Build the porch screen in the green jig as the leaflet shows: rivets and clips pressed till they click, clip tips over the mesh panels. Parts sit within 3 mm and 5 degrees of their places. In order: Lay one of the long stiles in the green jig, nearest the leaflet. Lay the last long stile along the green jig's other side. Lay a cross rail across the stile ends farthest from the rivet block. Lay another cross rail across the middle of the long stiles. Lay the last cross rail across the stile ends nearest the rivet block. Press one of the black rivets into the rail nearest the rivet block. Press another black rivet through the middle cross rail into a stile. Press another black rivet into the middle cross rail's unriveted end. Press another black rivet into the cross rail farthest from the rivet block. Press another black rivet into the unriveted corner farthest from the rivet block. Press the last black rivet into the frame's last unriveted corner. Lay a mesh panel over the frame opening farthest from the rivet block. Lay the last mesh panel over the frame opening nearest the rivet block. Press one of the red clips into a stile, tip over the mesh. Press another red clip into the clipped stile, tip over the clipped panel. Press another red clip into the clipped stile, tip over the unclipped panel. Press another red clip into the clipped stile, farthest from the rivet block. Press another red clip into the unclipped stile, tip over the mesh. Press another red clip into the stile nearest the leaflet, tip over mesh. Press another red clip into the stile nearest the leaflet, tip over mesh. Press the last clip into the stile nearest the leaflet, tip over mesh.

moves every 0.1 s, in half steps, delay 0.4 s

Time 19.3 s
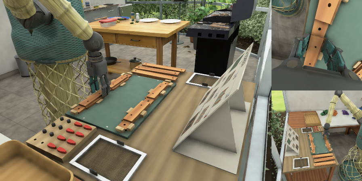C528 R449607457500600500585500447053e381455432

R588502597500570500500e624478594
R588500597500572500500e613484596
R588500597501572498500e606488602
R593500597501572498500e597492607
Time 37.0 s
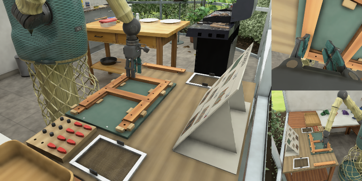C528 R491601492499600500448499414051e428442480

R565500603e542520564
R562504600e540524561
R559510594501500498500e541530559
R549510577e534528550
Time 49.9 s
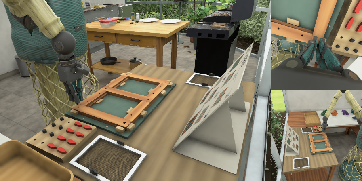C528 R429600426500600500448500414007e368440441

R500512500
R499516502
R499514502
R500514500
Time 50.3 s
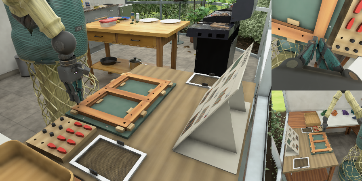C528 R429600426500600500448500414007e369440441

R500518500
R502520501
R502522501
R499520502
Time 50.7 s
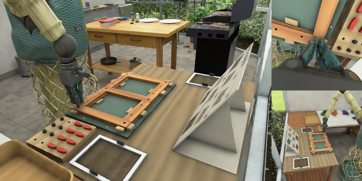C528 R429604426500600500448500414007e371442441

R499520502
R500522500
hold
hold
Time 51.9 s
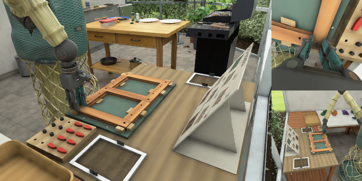C528 R429608426500600500448500414028e376444440

R484462476e441490496
R470474456500498500500e437502486
R459494434502494501500
R455510424502494501500
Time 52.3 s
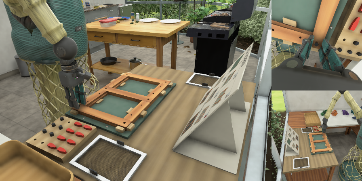C528 R429604426501600500448500414028e373443440

R462516438499496502500
R478514463
R491506486
hold
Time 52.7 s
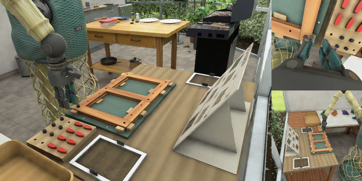C528 R422600415501600500451501413028e359443437

hold
R500500500
hold
hold
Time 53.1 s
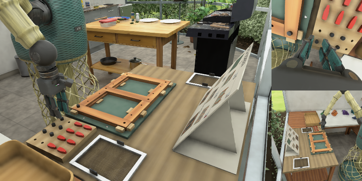C528 R417603407500600500452500412028e353447433

R501500503
hold
hold
hold
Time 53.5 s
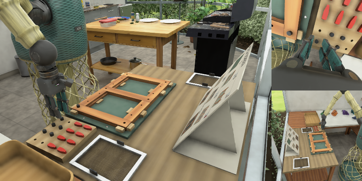C528 R417603407500600500452500412028e353447433

R500512500e497512490
R500524500e503520486
R500530500e513518488
R502526501e516514491
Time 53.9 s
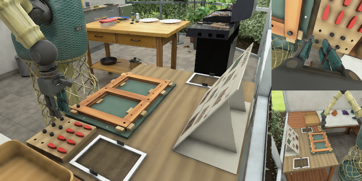C528 R417603407500600500452500412028e354447433

R501514503e510508495
Re503502499
R500498500e500498500
R500500500501500498472
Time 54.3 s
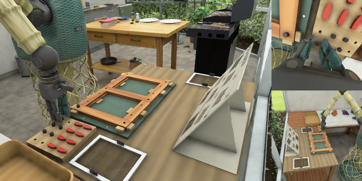C528 R417609407500600500452500412028e355450431

hold
hold
hold
hold
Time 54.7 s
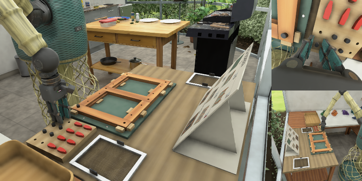C528 R417610407500600500452500412028e356451430

hold
hold
hold
hold
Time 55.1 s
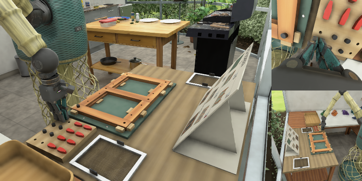C528 R417610407500600500452500412007e355452430

hold
R501496503
hold
R499498502
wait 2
R501478503
R501456503
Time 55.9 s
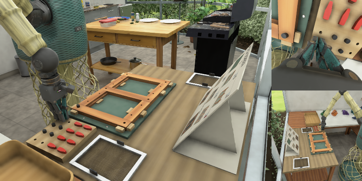C528 R417609407500600500452500412007e355452430

R502448507
R507456514
R519476533
R534494554
R546500574e565478526
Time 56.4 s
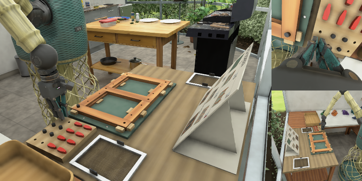C528 R417605407501600500452500412007e353449432

R554498588500502500500e572478530
R554498592e575478534
R555498590500502500500e578480537
R555500590
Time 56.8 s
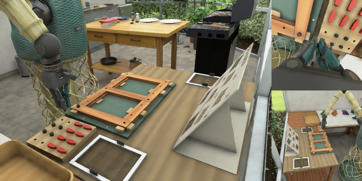C528 R421599414500600500452500412007e356443437

R555500590503502499500
R555500590
R553500590501502498500
R552504587e571492549
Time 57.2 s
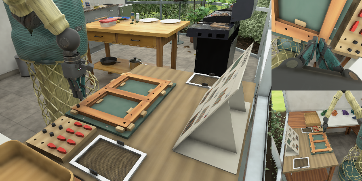C528 R433599433500600499451499413007e374438445

R550506580500502500500
R537504560
R522502537503502499500
R510498517
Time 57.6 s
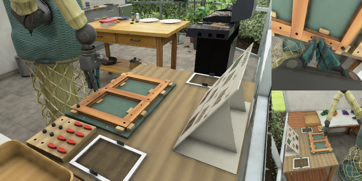C528 R444599451500600500450500414007e393434457

hold
hold
hold
R500508500
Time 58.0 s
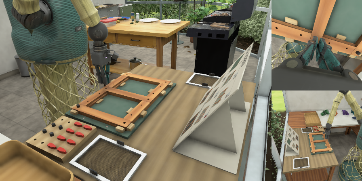C528 R454600467500600499448499414007e404433466

R498516499
R500518500
R500516500
R500516500
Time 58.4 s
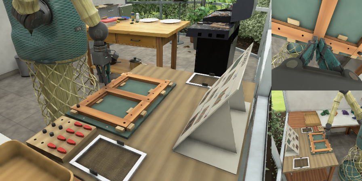C528 R454600467500600500448500415007e404434465

R500518500
R500520500
R499522502
R501518503
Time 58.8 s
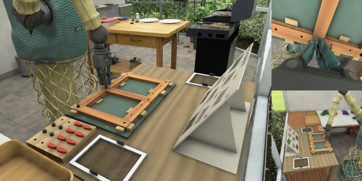C528 R454604467500600500448500414007e407436465

R502518501
R500520500
hold
hold
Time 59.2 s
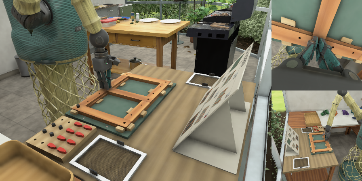C528 R454608467500600500448500415007e411438466

R500522500
R500526500
hold
hold
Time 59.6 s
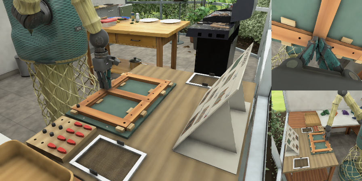C528 R454608467500600500448500415007e412438466

R500514500
R500504500502500501521
R500500500
hold
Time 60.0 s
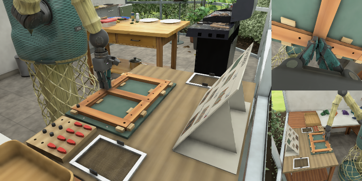C528 R454608467501600500448500415007e412438466

R501500503
R502496501
R501478498e478488496
R497462492e457478489
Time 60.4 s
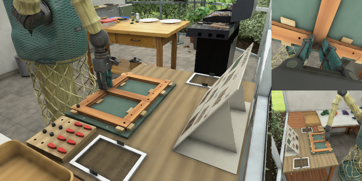C528 R454608467500600500448500415028e411438466

R485462473e441482475
R474472445500498500500e433492458
R463486414e422506441
R454496394500498500500e415516432
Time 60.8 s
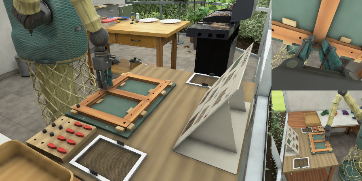C528 R454606466500600500448500415028e409437465

R450502388e413524431
R450500388497498501500e413526438
R450498388
R450500388497498501500
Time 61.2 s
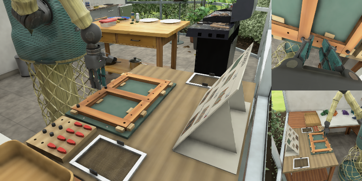C528 R449599455500600500449501414028e394435457

R450500388
R449500385500498500500e417538454
R451506390e425542455
R454512398497498501500e443542465
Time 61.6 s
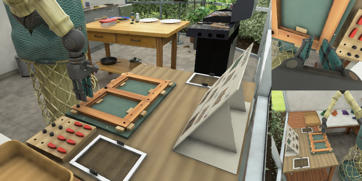C528 R436600427500600500450501413028e373441442

R467514425
R483510455497498501500
R493504480
hold
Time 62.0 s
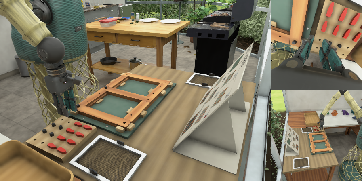C528 R424601402501600501452501413028e355450432

hold
hold
R500512500
R500524500500502500500
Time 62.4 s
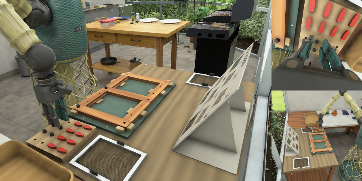C528 R421603393500600500453501412028e349455428

R500530500
R502526501
R499516502
hold
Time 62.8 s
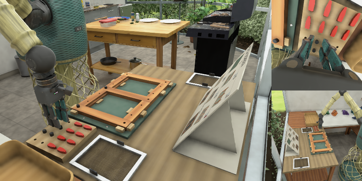C528 R420604393500600500453500412028e350455427

hold
R501498503500500500472
hold
hold
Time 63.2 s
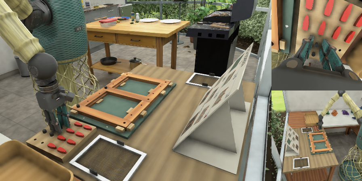C528 R420610393500600500452500412028e353458426

hold
hold
hold
R500478500
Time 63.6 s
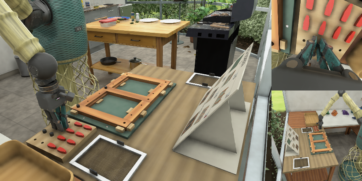C528 R421610393500600500452500412008e353458426

R501458503e476480512
R505448504e475476514
R512454509e490478513
R539474520e522486511
R567494533e555494509
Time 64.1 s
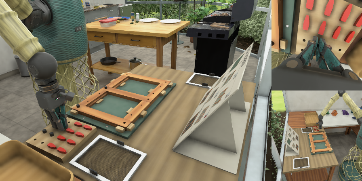C528 R421608393500600500452500412007e353457426

R590500544500502500500e580496510
R603498554e589496514
R610498559e593500515
R610500559e591504519
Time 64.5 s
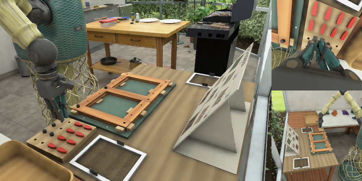C528 R424599395500600500452500412007e351453429

R609500556501502498500e589506520
R609500556e587510524
R609500556501502498500e587512526
R610500559e586514527
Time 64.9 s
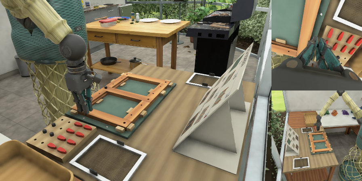C528 R446599406499600500451500413007e371452432

R611498557499502497500e583516530
R609500556e582520532
R603504554500502500500e579522533
R597506549e574524531
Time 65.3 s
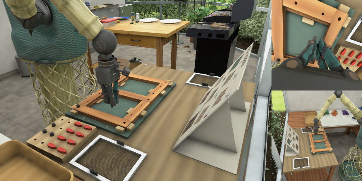C528 R470599418499600500450500414007e392454438

R570504536
R545500522
R518500509
R504498501501502498500
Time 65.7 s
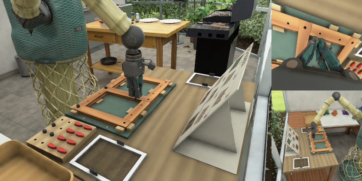C528 R494599430499600500448499414007e411458445

hold
hold
R499508502
R499516502
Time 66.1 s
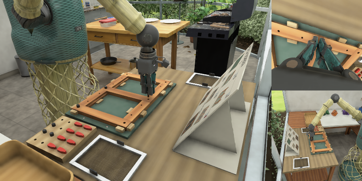C528 R505600435499600500448499414007e419461449

R500516500
R500514500
R497516501
R497520501
